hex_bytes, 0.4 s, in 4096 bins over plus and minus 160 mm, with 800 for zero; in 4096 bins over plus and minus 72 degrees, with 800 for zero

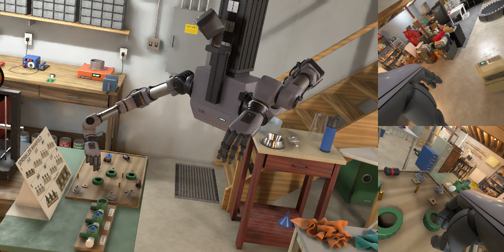R -331 1078 2000, 8 99 -9, 41 -12 -90, 20, tips 15 29 125, 22 64 125, 5 64 126, -11 40 66, -27 37 59. L 220 513 1174, 0 100 0, 63 0 78, 96, tips 15 12 123, 26 -105 124, 5 -106 125, -16 -106 122, -40 -102 103. Base. Camera 1148, 6 36 93, 99 -16 0

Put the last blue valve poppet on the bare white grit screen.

ABB2FB75983881D86DCAA800800800800800800800800800800800800800800800800800800800800800000800800800800800800800800800800800800800800800800800800
